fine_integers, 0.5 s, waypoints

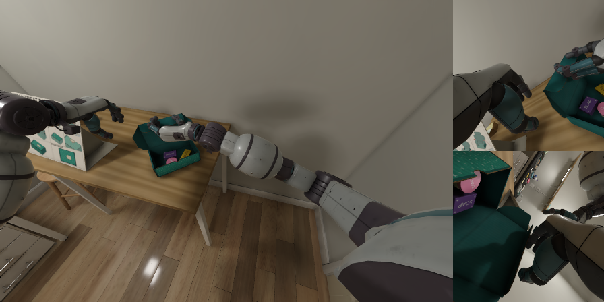R 805 -16 212, 99 10 0, -10 99 1, 50, tips 21 23 153, 31 93 155, 6 93 155. L 798 171 241, 34 -9 -94, -78 53 -33, 50, tips 21 -22 154, 30 -93 155, 6 -93 154. Base. Head -24 46. Camera 205 -32 584, 64 -28 -72, -40 -91 0
80534,-1603,21177,-730,15689,856,4985,2130,2278,15302,3056,9291,15457,604,9315,15480,79810,17064,24054,-13586,25085,-3523,5037,2138,-2249,15355,2989,-9310,15461,593,-9341,15436,0,0,0,-4169,8027

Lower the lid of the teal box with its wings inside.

81437,-4252,25857,1580,18916,1379,4942,2117,2313,15303,3106,9301,15452,606,9324,15479,81688,12808,20626,-13459,25100,-3622,5061,2121,-2256,15359,2986,-9346,15457,595,-9349,15431,-5,-3,1,-4167,8026
